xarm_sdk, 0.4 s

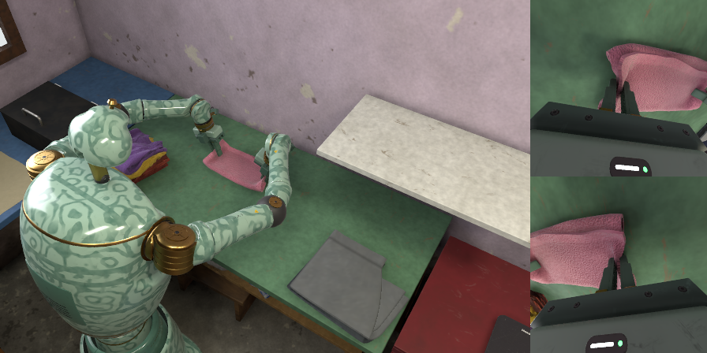R 654 -133 26, 6 28 -96, 3 -96 -28, 8. L 661 95 26, 6 -30 -95, -1 -95 30, 10. Base. Camera -351 -821 1296, 57 39 -72, 56 -83 0
right.set_servo_cartesian([654.0, -133.5, 26.3, -163.5, -3.6, 0.5])
right.set_gripper_position(60)
left.set_servo_cartesian([660.8, 95.0, 26.4, 162.4, -3.5, 0.2])
left.set_gripper_position(75)
base.move(0.0, 0.0, 0.0)

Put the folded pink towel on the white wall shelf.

right.set_servo_cartesian([654.6, -134.3, 56.6, -159.2, -3.7, 0.2])
right.set_gripper_position(46)
left.set_servo_cartesian([660.4, 97.0, 58.8, 158.1, -3.6, 0.1])
left.set_gripper_position(45)
